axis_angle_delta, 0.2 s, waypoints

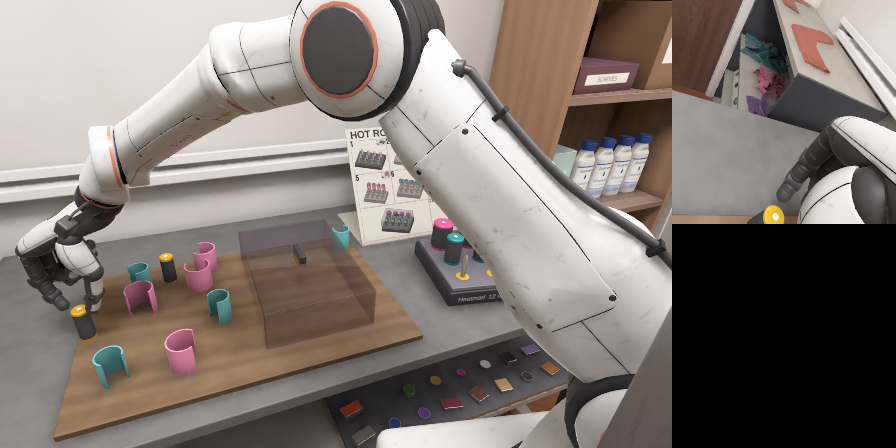R 473 642 92, -1 0 -100, 26 97 -1, 18, tips 21 39 177, 21 95 179, 9 62 105, -14 57 94, -30 55 85. Base. Camera -115 283 540, 87 -12 -47, -13 -99 2

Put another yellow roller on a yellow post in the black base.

position: 0.1 0.0 -2.1; rotation: 0.87 -0.46 -0.20 0.3; gripper: 1.7; thumb: 0.0 0.0 0.0; index: 0.0 0.0 0.0; middle: 0.0 0.0 0.0; ring: 0.0 0.0 -0.1; little: 0.0 0.1 -0.1
base: 0.0 0.0 0.0
